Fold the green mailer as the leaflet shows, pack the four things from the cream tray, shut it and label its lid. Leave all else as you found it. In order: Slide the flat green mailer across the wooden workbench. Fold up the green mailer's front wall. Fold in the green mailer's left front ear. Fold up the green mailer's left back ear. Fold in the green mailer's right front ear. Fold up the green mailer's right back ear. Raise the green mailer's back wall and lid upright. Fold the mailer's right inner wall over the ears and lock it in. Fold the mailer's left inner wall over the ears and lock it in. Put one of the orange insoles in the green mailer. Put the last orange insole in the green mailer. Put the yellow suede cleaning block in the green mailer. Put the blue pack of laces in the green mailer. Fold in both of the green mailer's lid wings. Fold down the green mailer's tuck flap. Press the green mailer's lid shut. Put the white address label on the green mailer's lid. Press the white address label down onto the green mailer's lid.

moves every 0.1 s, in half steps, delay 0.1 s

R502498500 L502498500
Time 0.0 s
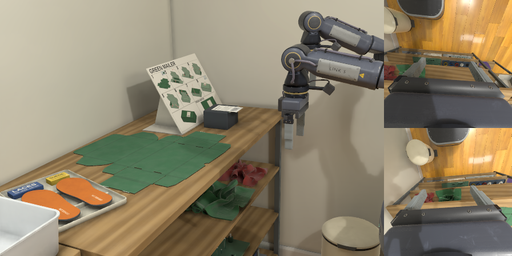C518 R593590632500600500455500411110e664563636 L564605551500600500455500411110e633561515

R502494500 L502494500
R504482501e500484500 L502482500e500484500
R504466501e502466500 L504466501e500466500
R502452500e498458500 L504452501e500456500
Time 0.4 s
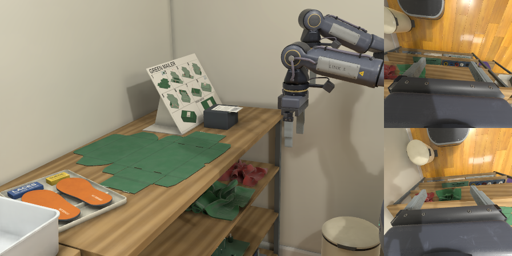C518 R593587632500600500455500411110e664562636 L564603551500600500455500411110e632560515

R502448500e492460497 L502446500e498458502
R502450500e496460497 L502450500e498458502
R502454500e498458500 L502454500e500458502
R504460501e500458502 L502458500e500458500
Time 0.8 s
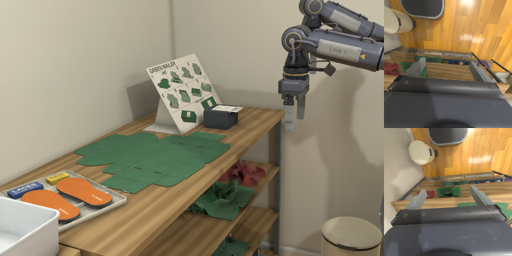C518 R593576632500600500455500411110e663553636 L564592551500600500455500411110e632550516

R504460501e500458502 L502458500e498458500
R502460500e500460500 L502460500e500460500
R502468500e504456503 L502468500e502458500
R502484500e506472503 L504484501e502474498
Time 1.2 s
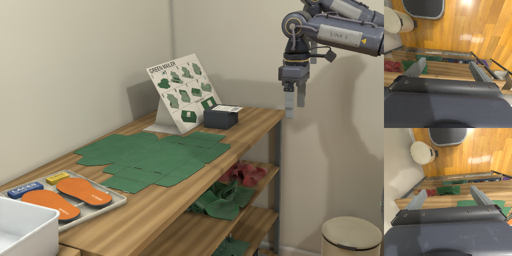C518 R593568632500600500455500411110e664543636 L564584551500600500455500411110e632541516

hold
L502498500
hold
hold
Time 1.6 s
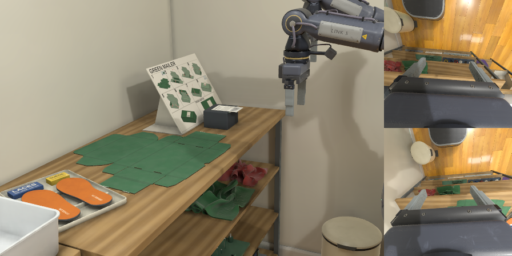C518 R593566632500600500455500411110e664540636 L564582551500600500455500411110e633537515

hold
B503504500
B509512500
B517522500
B524530500
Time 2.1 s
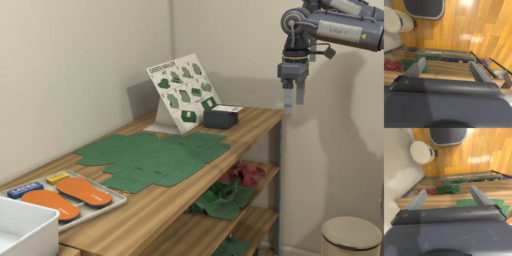C518 R592566632500600500455500411110e662540635 L563582550500600500455500411110e630537514

B530538500
R500500498 B535544500
B537547500
B539550499
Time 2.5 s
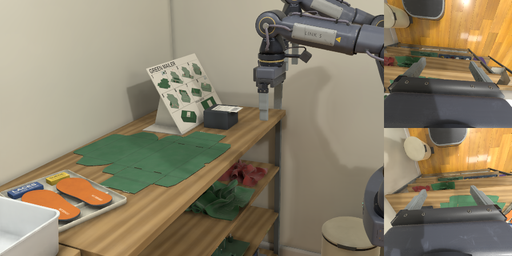C518 R575566624500600500455500411110e643540627 L546582543500600500455500411110e611537506

B538549499
B537547500
B533542500
B528536500
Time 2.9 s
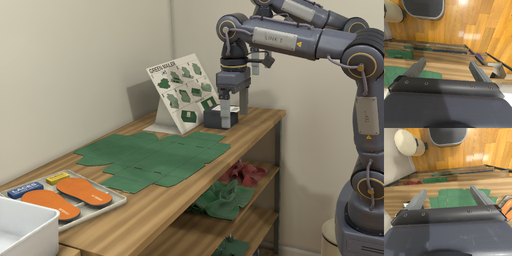C518 R547566611500600500455500411110e619540615 L518582530500600500454500411110e587537494

B522528500
B515519500
B507508500
B507506500
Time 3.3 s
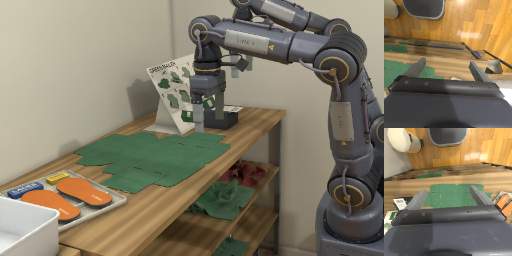C518 R533566604500600500455500411110e605540609 L504582523500600500454500411110e573537487

B516512500
B529521500
B537527501
B539529501
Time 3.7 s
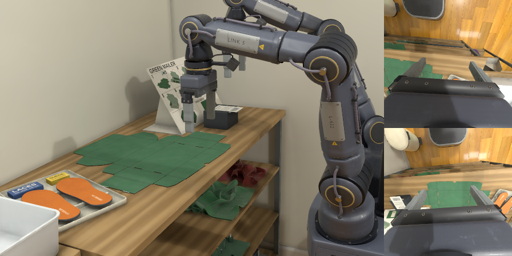C518 R525566603500600500455500411110e595540607 L496582522500600500454500411110e563537486

B537527500
B529520500
B516511500
hold
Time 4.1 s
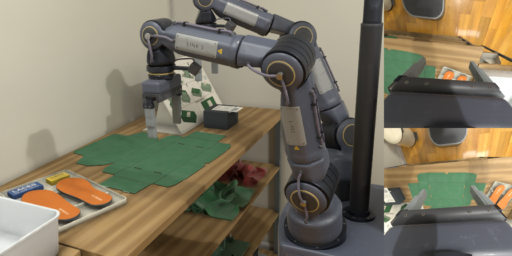C518 R504567599501600500455500411110e576540604 L475583518501600500455500411110e545537483

hold
hold
hold
R481532520500502500500 L523524523503502506484
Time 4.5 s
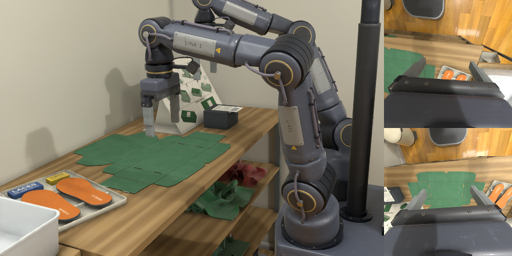C518 R504566599500600500455500411110e575540604 L475582518500600500454500411110e543537483

R467562538 L550546545508502515468
R461576547500504500500 L559556555510502517500
R460576545 L557556554510504517460
R457578547500504500500 L557556554512504518470
